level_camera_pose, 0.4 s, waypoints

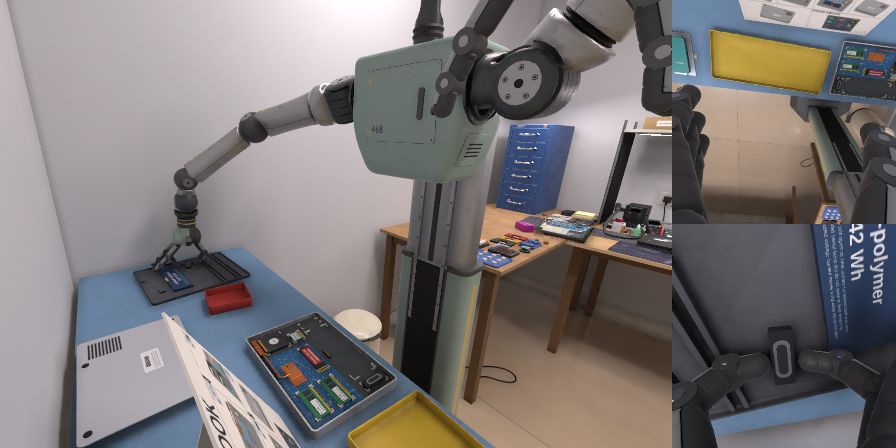R -519 473 1027, -7 100 -4, -84 -8 -53, 21, tips 0 -20 129, 23 99 133, 0 19 131, -23 103 129. L 149 -32 256, 0 100 0, -64 0 77, 126, tips 0 76 145, 23 -74 147, 0 -74 147, -23 -74 147. Base. Camera 482, 1 28 96, 100 -3 0
R370618507493600496416492447021t500500500i500500500m500500500r500500500 L537492314500600500436500577126t500500500i500500500m500500500r500500500 B500500500

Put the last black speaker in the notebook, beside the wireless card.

R371618507493600496416492447018t500503500i500503497m500497500
